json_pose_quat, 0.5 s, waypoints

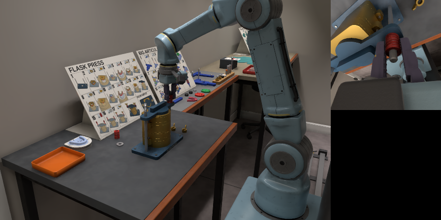R 492 -66 166, 0 0 -100, -35 -94 -1, 20. Camera 4 786 483, 47 -81 -35, -86 -51 0
{"arm": {"position": [0.492, -0.066, 0.166], "rotation": [0.003, -0.984, 0.176, -0.001], "gripper": 0.020}}

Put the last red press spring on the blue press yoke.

{"arm": {"position": [0.493, -0.064, 0.173], "gripper": 0.028}}
